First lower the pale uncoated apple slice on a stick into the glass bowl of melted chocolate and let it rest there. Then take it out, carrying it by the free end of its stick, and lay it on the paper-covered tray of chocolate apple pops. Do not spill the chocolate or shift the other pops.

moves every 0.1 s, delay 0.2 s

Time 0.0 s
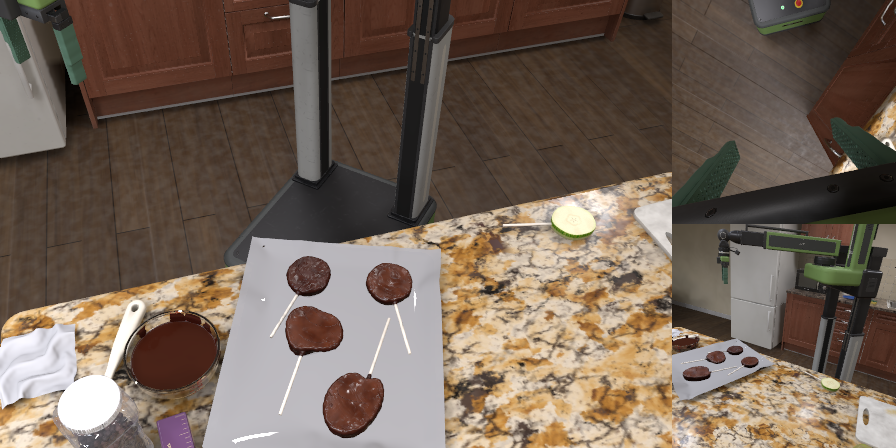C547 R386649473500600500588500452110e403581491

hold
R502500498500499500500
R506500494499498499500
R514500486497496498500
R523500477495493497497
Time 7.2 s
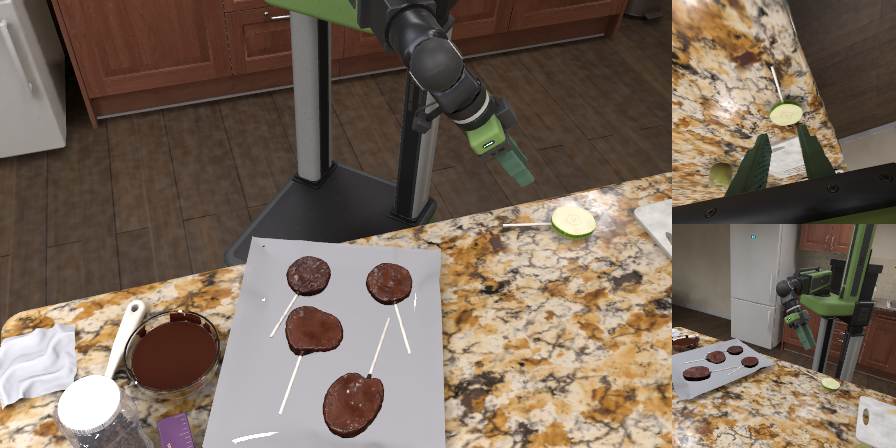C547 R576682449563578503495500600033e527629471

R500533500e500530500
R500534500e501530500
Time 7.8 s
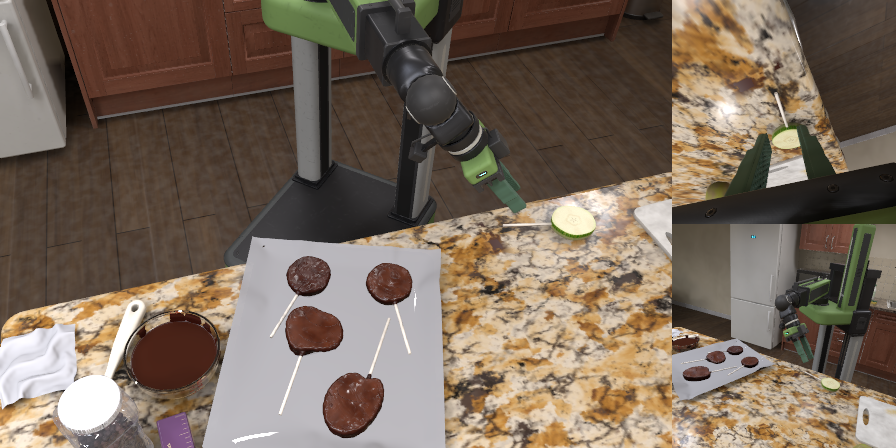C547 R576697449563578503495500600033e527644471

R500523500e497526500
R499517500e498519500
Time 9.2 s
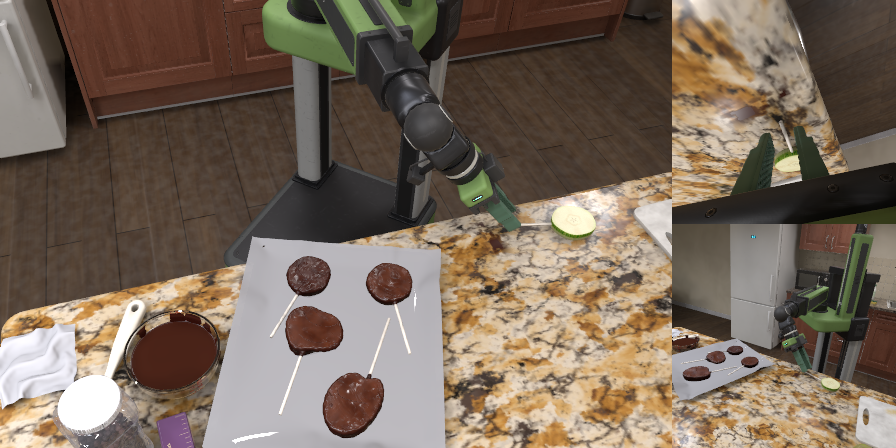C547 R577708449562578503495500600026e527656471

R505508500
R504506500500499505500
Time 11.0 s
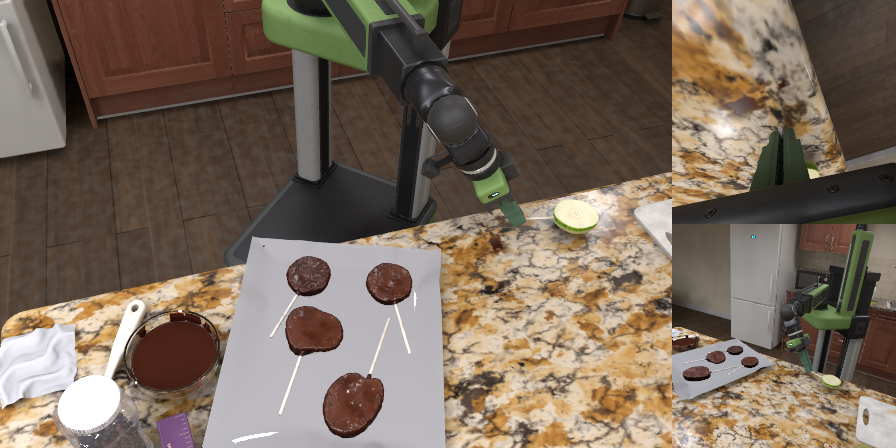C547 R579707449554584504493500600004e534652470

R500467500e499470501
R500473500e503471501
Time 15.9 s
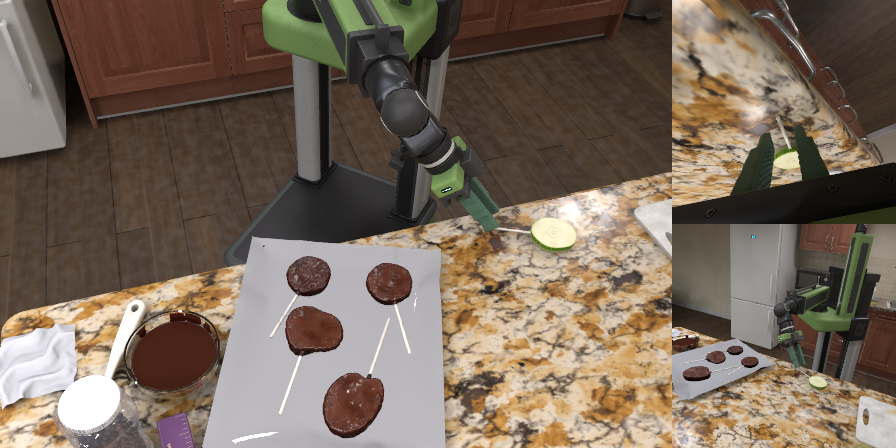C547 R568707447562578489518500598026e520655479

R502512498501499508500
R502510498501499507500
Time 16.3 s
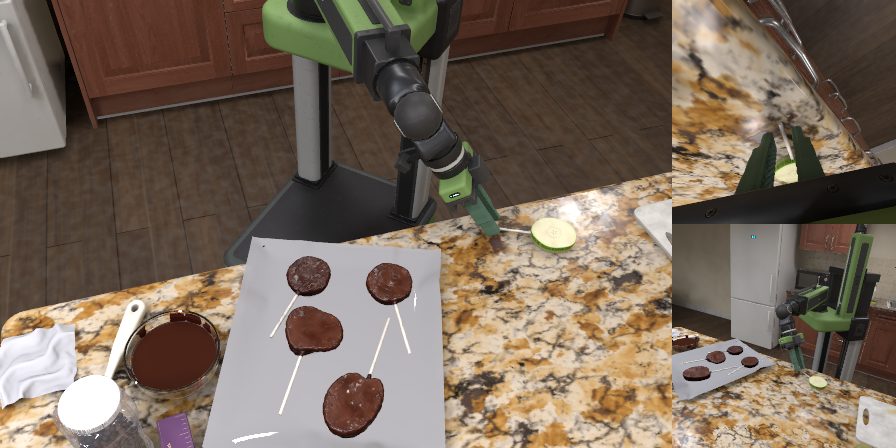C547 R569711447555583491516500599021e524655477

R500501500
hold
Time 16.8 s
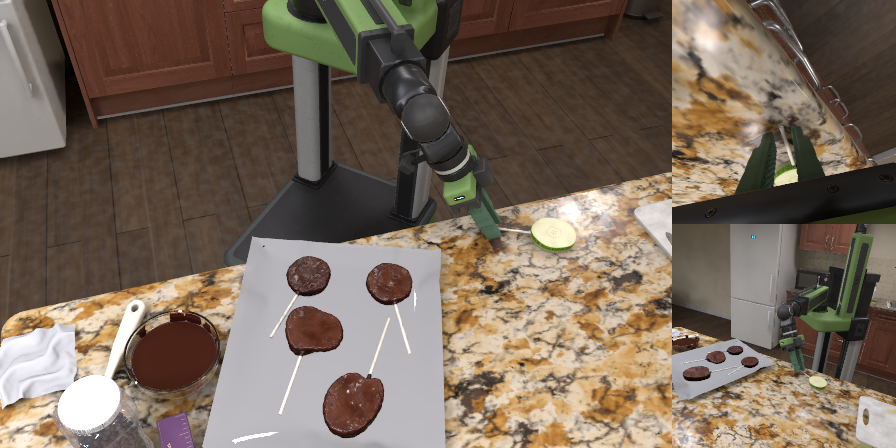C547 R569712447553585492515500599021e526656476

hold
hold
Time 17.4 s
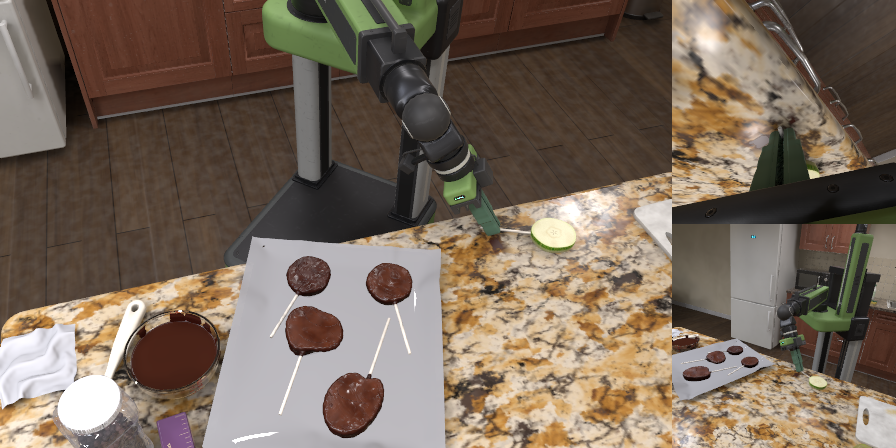C547 R569712447552585492515500599004e527655476

R500472500e498475501
R500465500e496471501
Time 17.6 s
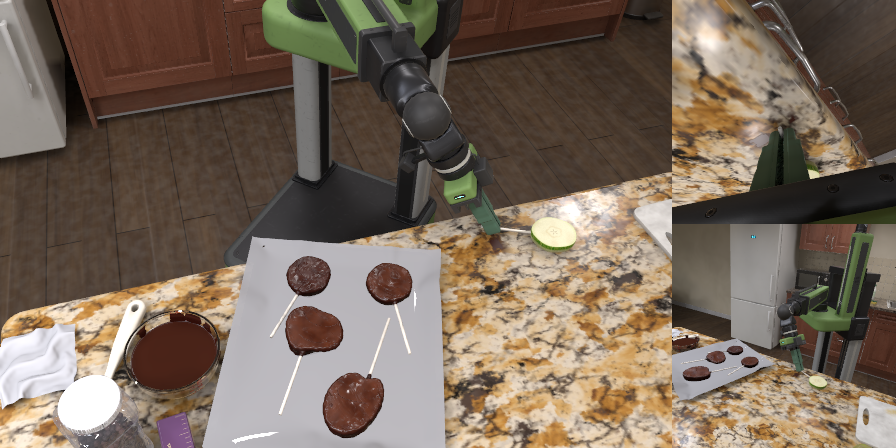C547 R569711447552585492515500599004e527655476

R500463500e495470501
R500463500500500500500e496470501
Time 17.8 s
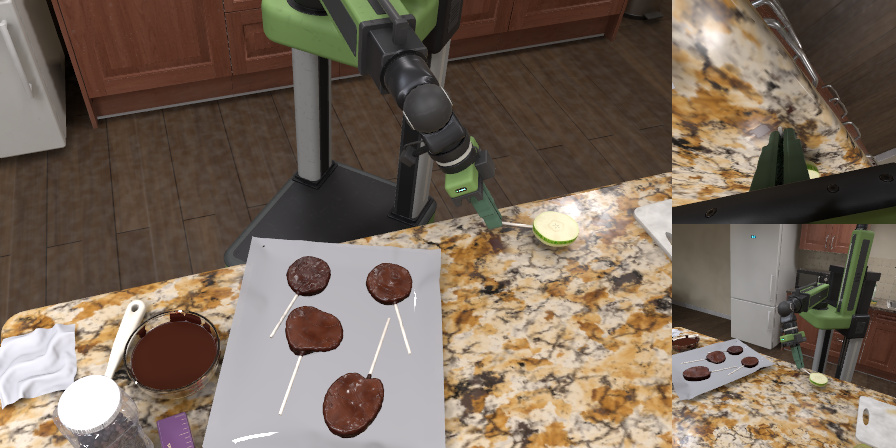C547 R569707447552585492515500599004e527651476

R500466500e499470500
R500473500e503472499
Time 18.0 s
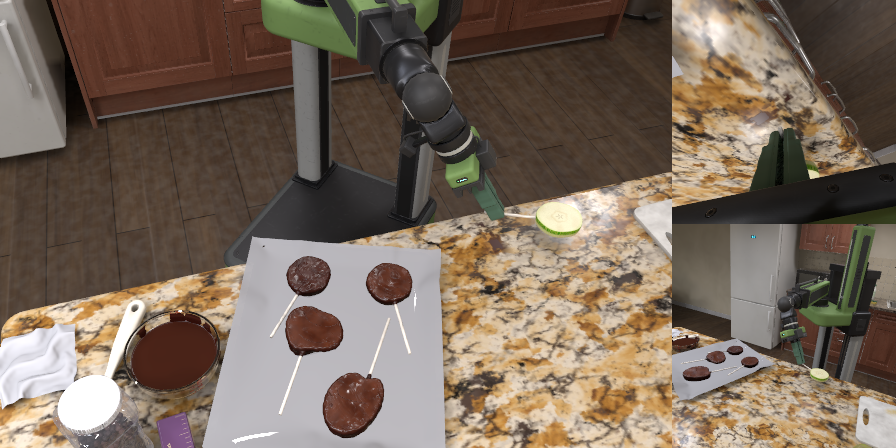C547 R569701447553584492515500599004e526646476

hold
hold
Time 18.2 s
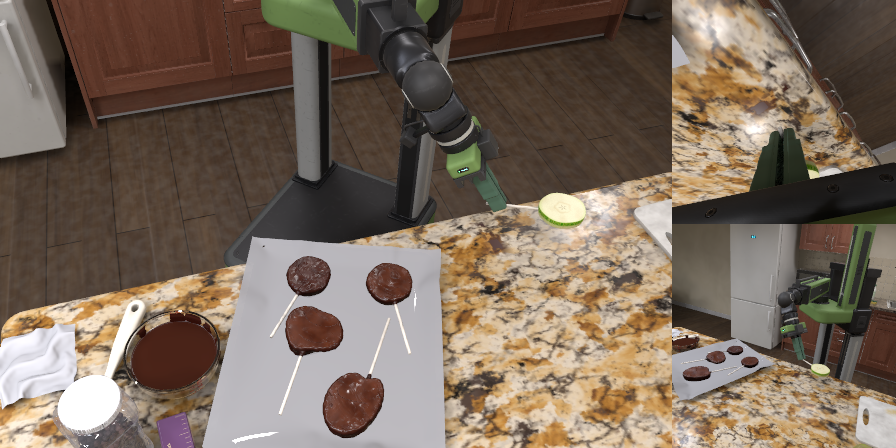C547 R569696447554584492515500599004e526641476

hold
hold
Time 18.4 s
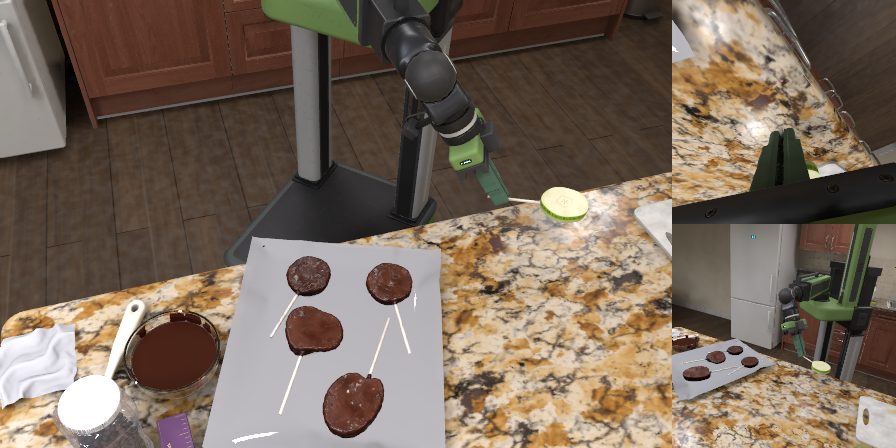C547 R569693447552585492515500599004e526637476

R498500497500502500500
R495499493500504500500
R488499485500509500500
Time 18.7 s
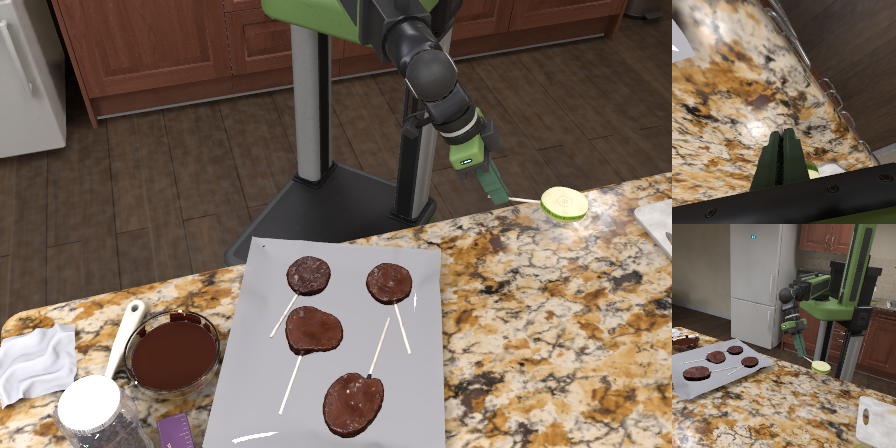C547 R569693447552585492515500599004e526636476

R482499477500513499500
R474499469500517500500
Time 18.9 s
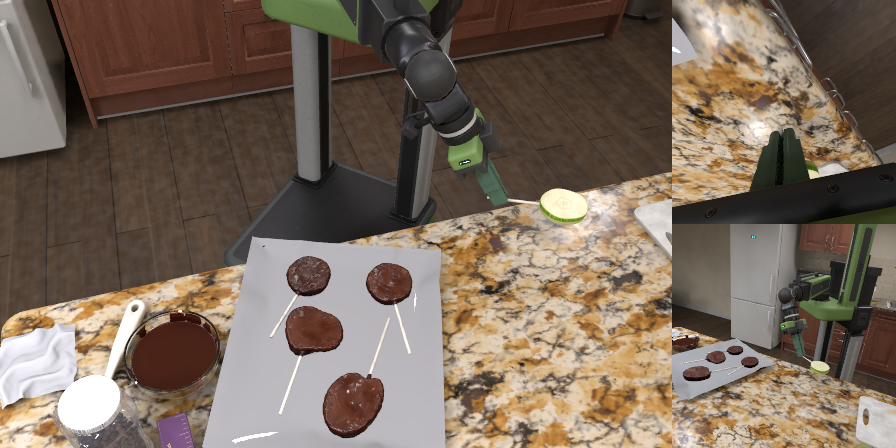C547 R568693446552585491518500598004e526636476

R468500463500521500500
R463500460500523500500
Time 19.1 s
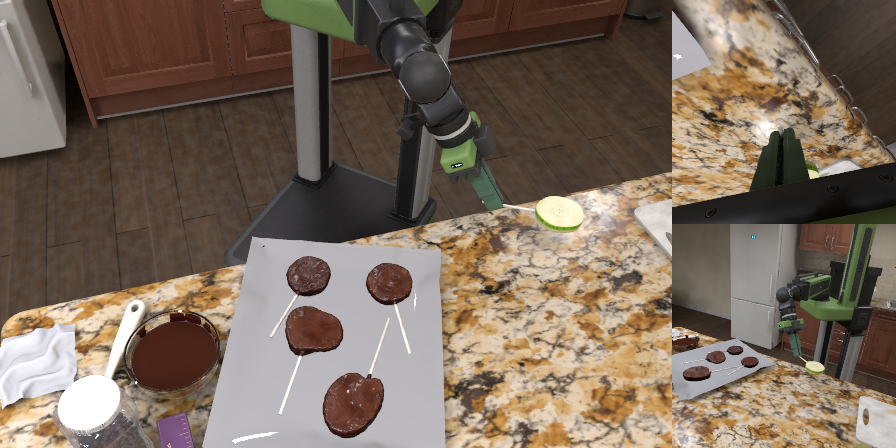C547 R565693442551585487525500597004e524636475

R459500460500524500500
R457499461499524500500
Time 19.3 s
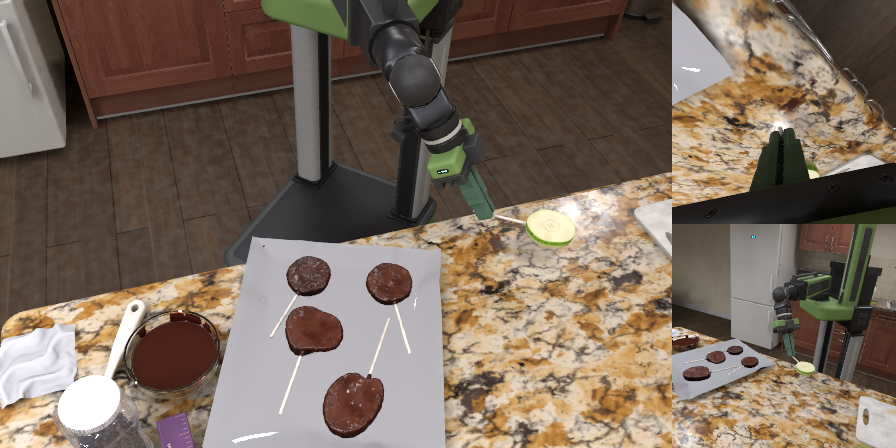C547 R560693436549585481536500593004e521636473

R454500462499525500500
R452500464499525500500
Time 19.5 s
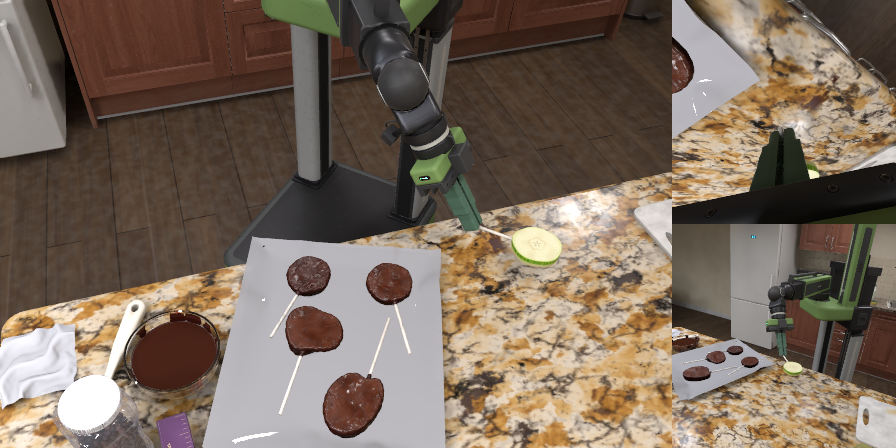C547 R553693429547585475548499588004e518636471

R450500466500525500500
R448500468500525500500
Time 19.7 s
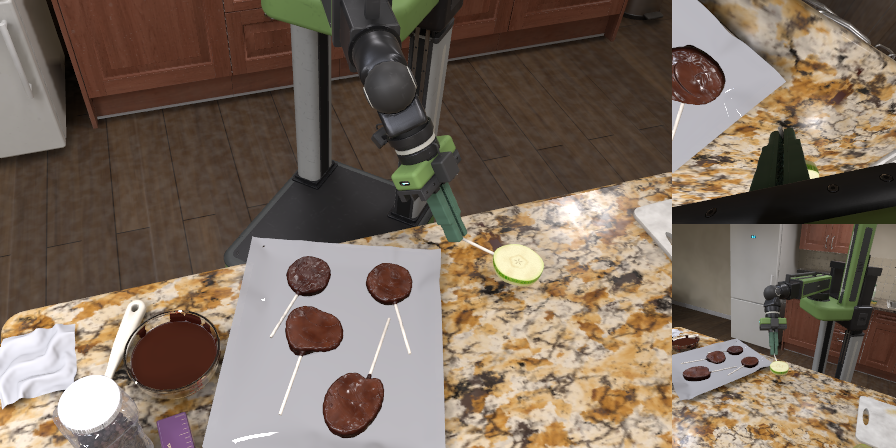C547 R546693423543585468560500580004e514636469

R447500470500524500500
R445500472499524500500
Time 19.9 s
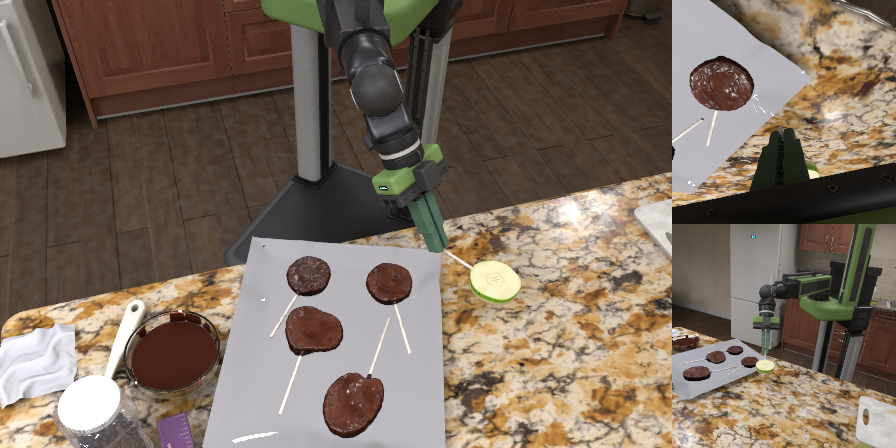C547 R538693418538585463571499571004e510636467

R444500474499524501500
R443499476499525500500
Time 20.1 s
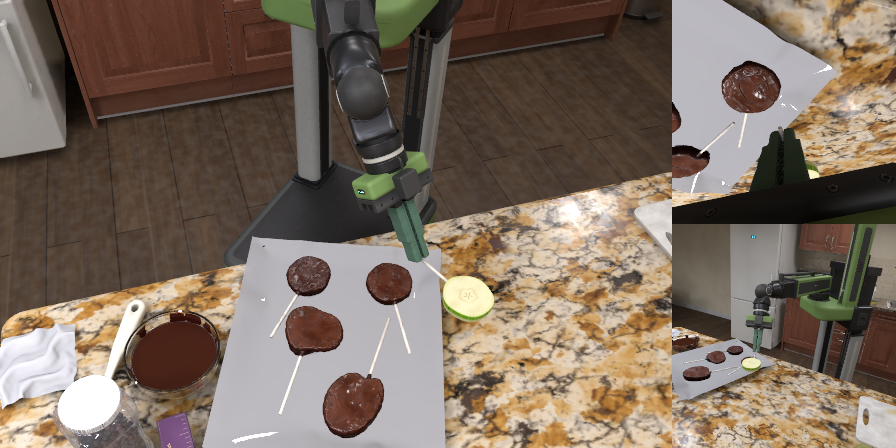C547 R529693413533585459580499561004e506636466

R441499479500525501500
R440499481500525500500
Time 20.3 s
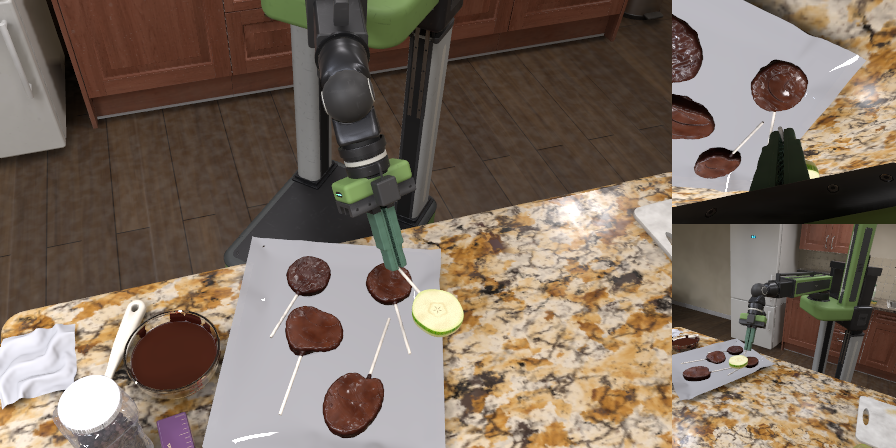C547 R520693408527585454587499549004e502637464

R439499484500525501500
R439500486500525500500
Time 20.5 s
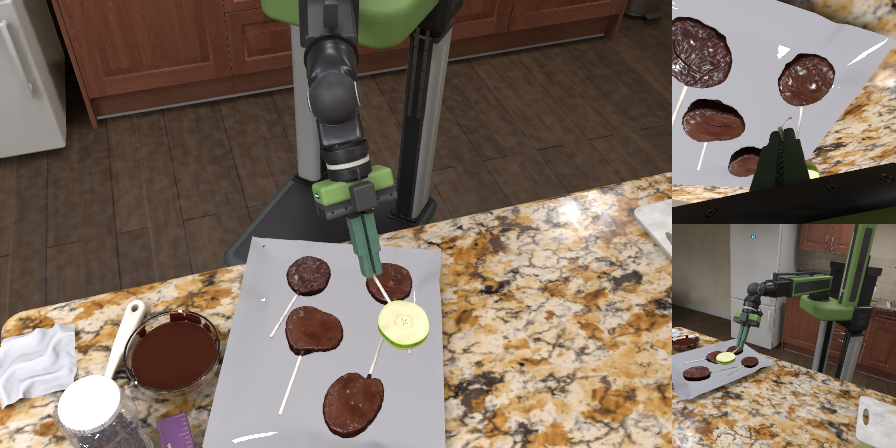C547 R511693405520585451593499537004e497637463

R438500489500525501500
R437500492500524501500
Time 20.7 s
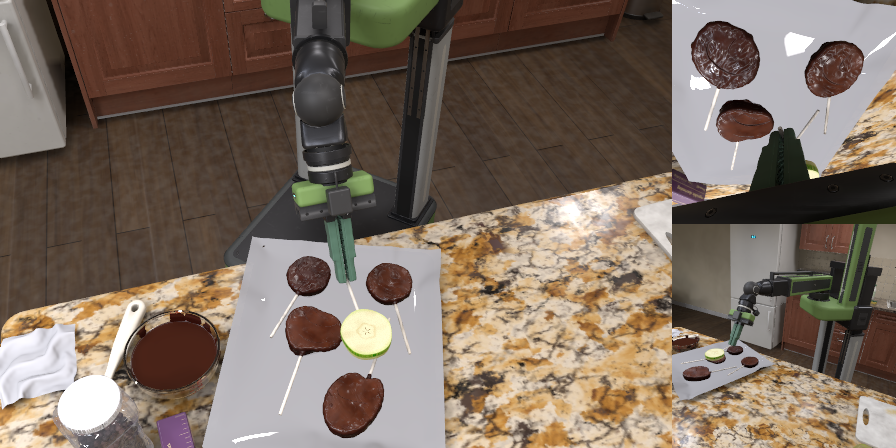C547 R501693402513585449597499523004e493636462

R436500494499524501500
R437499497499524501500
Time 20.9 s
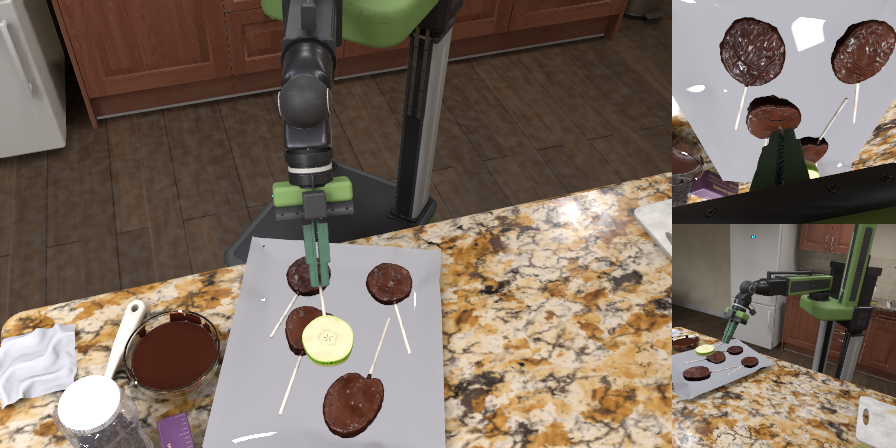C547 R491693400506585448600499510004e489636461

R437499499500525500500
R439499502500524500500
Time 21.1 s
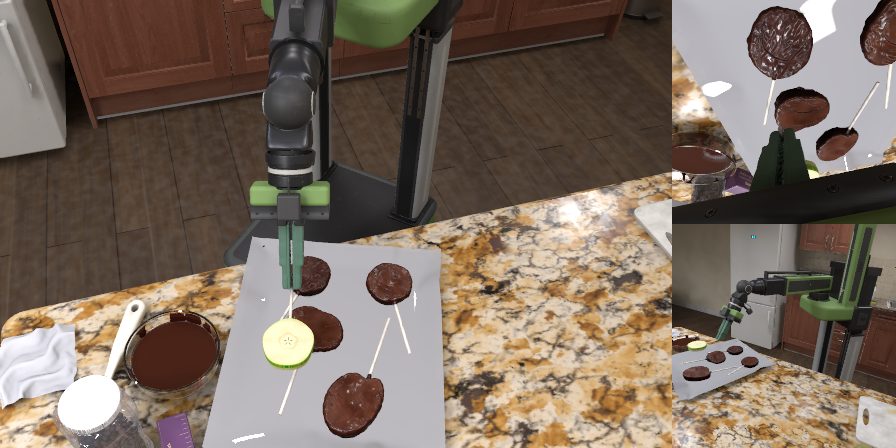C547 R481693399498585447600500496004e484636460

R442499504500523500500
R450501505501520501500
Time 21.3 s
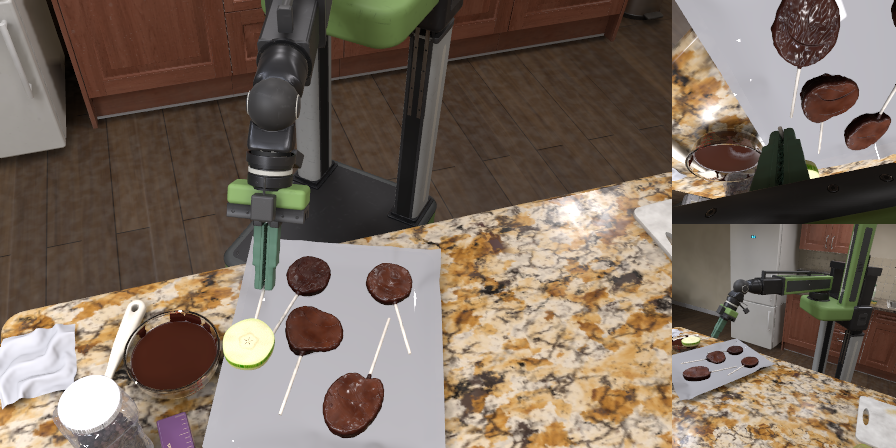C547 R471693399491585448598499482004e480636459

R459503506502516500500
R470505505503512499500
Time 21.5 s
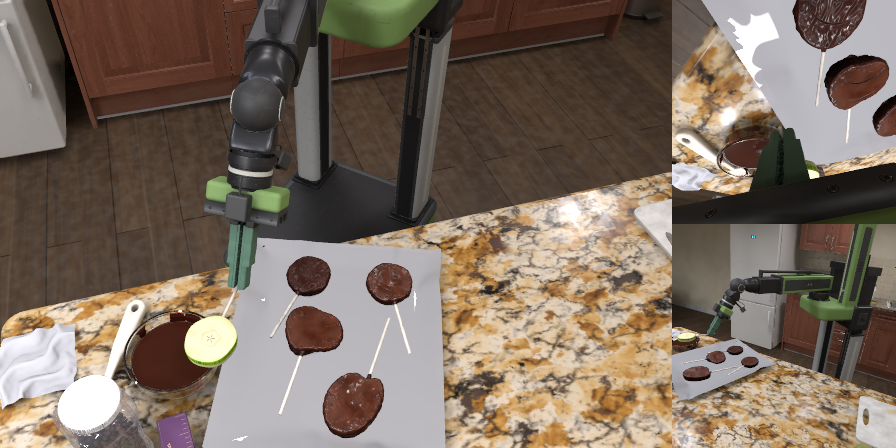C547 R461693400485585450595499470004e475636458

R480507503505508498500
R489508501507504497500
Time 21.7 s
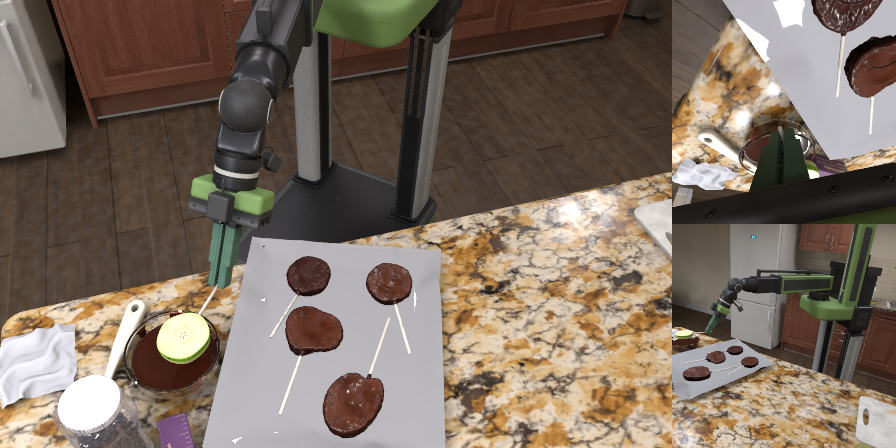C547 R455694401481586452592499462004e472636457

R495510500508502497500
R498510500509501496500
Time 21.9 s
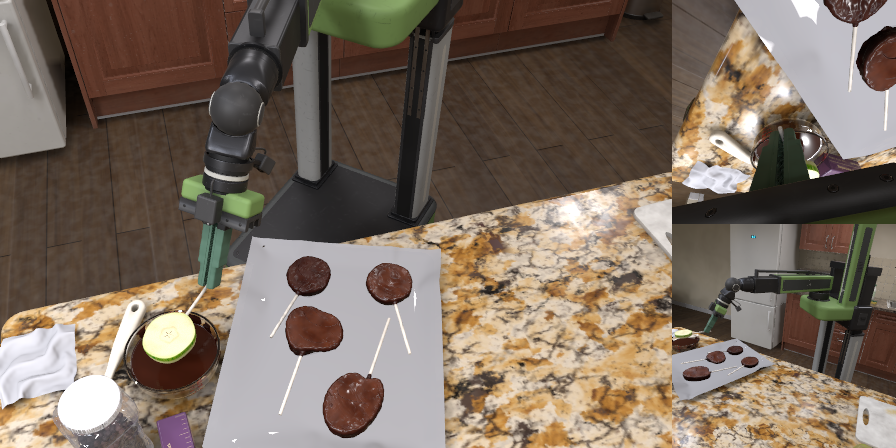C547 R452695401480587456591499458004e470636456

R499510499510500496500
R499509499510500495500
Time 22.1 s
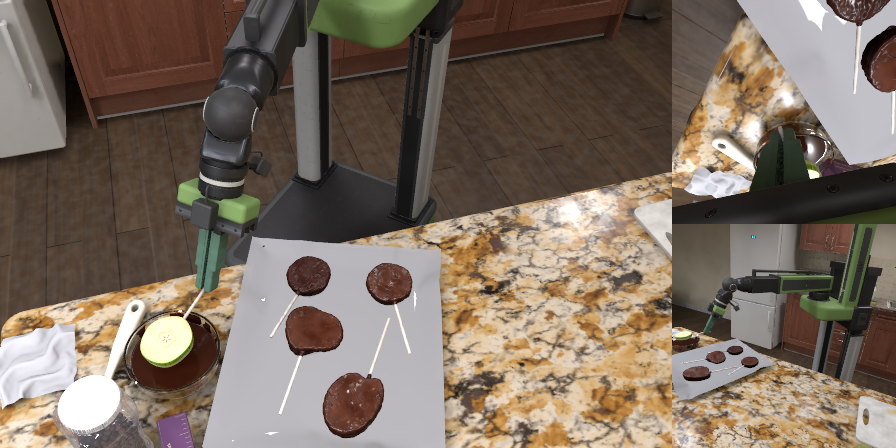C547 R451697401481590460590500457004e468636453

R499509498509500495500
R499507498508500496500
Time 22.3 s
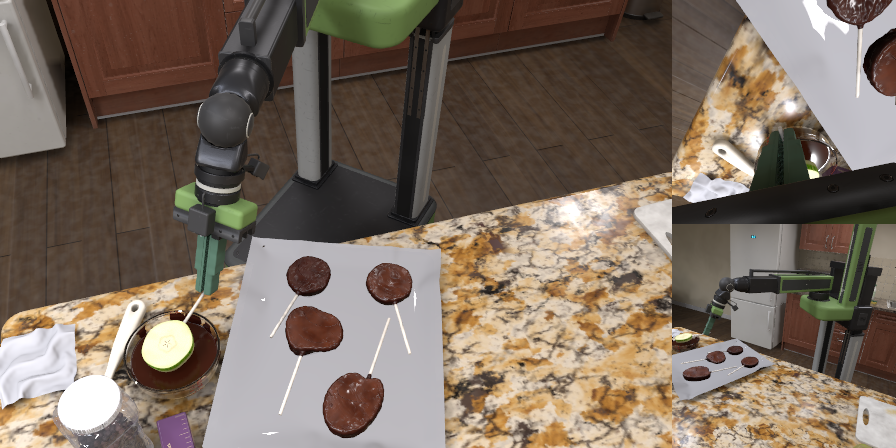C547 R451698401483592465590500457004e467636450

R500506498507500496500
R500504499506500498500
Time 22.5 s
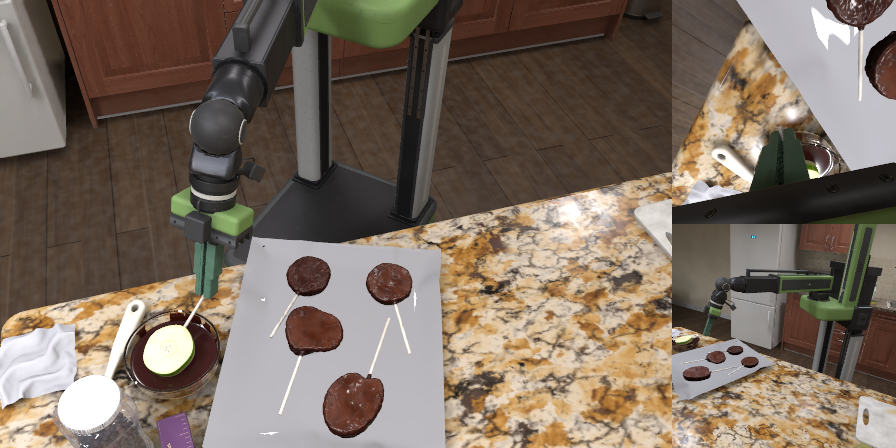C547 R450700401486594470590500456004e465636446

R500503499504500498500
hold
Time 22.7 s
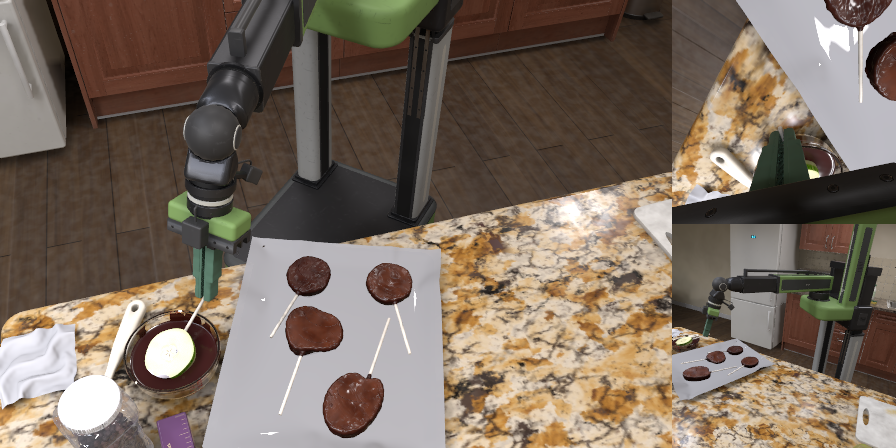C547 R450700401488596474590500456004e464636443

R500501500501500499524
R500501500501500500500
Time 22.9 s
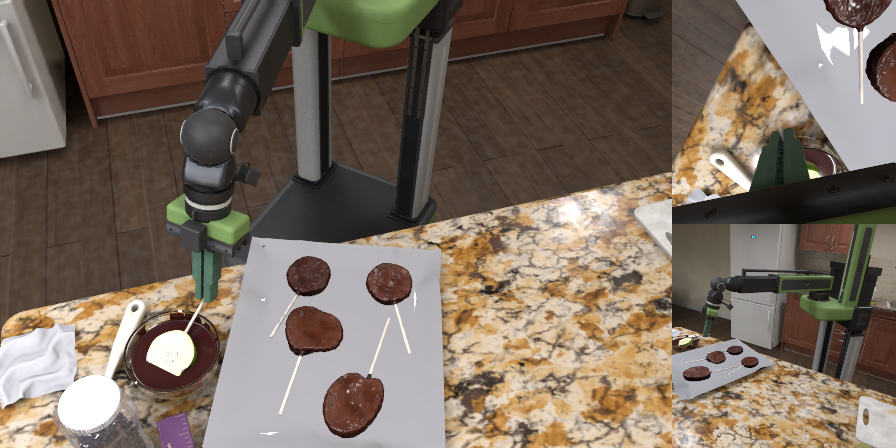C547 R450701400489596476590500456004e463636441

hold
hold
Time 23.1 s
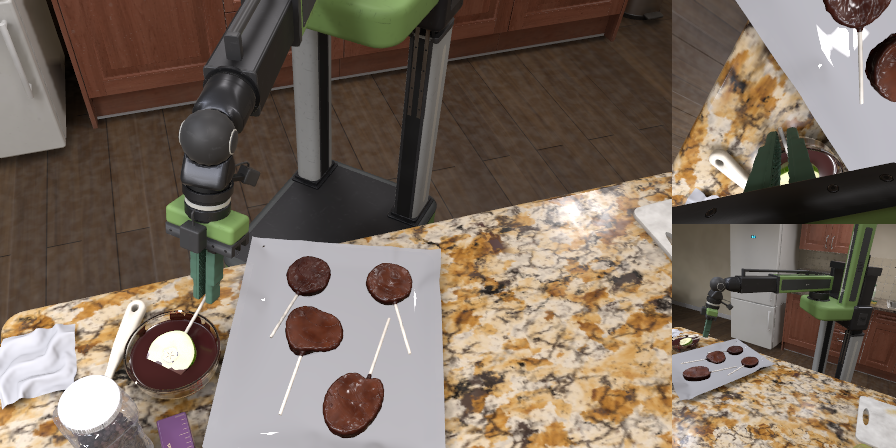C547 R450701400489597476590500456018e463636441

hold
hold
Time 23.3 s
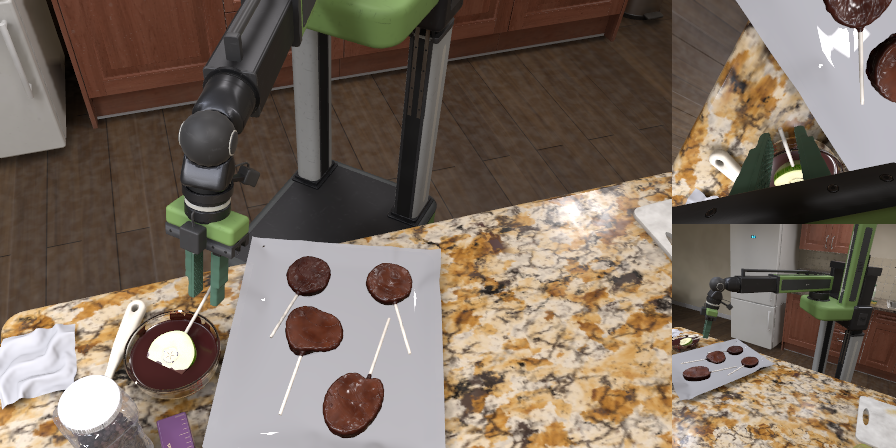C547 R450701400489597477590500456028e463636440

hold
hold
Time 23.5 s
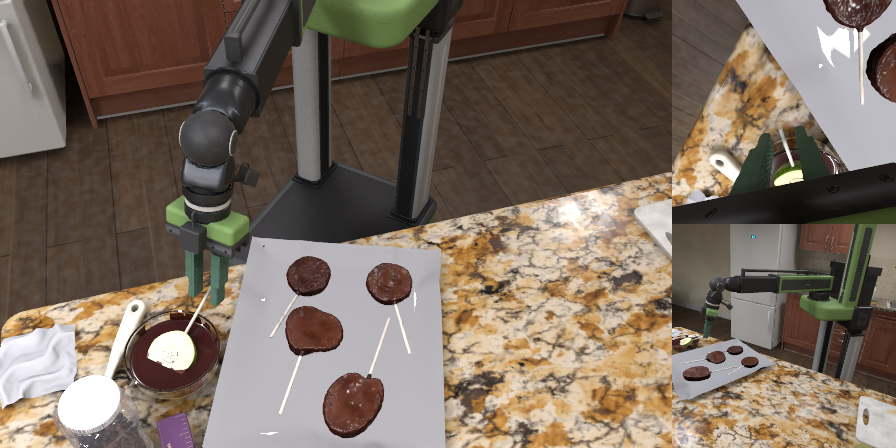C547 R450701400489597477590500456028e463636440

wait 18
R500500500500500500472
hold
hold
